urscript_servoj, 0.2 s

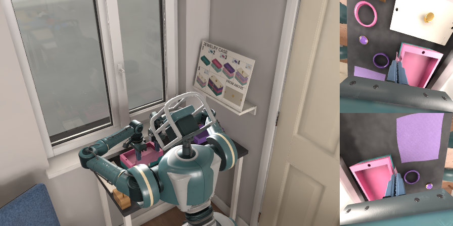R joints 90 27 -83 102 -89 97 159, 432 -68 122, 0 1 -100, -100 -10 0, 2. L joints 93 25 -87 103 93 -94 -7, 421 58 120, 0 1 -100, 100 10 0, 2. Torso joints 257. Base. Camera -842 596 1240, 73 -44 -52, -52 -85 -2
servoj([1.5642, 0.4713, -1.4430, 1.7776, -1.5487, 1.6857, 2.7829]) # right
rq_move(251) # right
servoj([1.6218, 0.4432, -1.5178, 1.7964, 1.6307, -1.6463, -0.1181]) # left
rq_move(250) # left
set_torso([0.257])
set_base([0.000, 0.000, 0.0000])

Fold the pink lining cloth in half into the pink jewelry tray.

servoj([1.5589, 0.4655, -1.4477, 1.7583, -1.5579, 1.6797, 2.7685]) # right
rq_move(255) # right
servoj([1.6166, 0.4423, -1.5213, 1.7821, 1.6226, -1.6419, -0.1326]) # left
rq_move(255) # left
